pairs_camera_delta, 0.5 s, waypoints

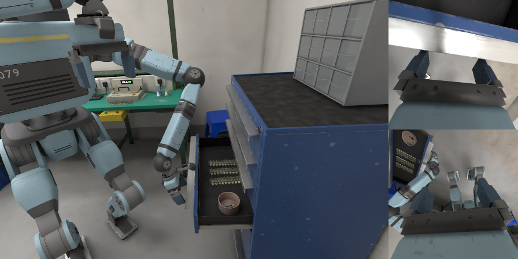R -194 -119 449, 6 89 46, -72 36 -59, 94. L -56 275 873, 42 81 41, -3 46 -89, 94. Camera 719, -6 -89 -46

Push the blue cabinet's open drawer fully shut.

R: position x=+0 y=+0 z=+0 | L: position x=+133 y=-5 z=-6 rotation rx=-0.3 ry=+1.4 rz=-2.6
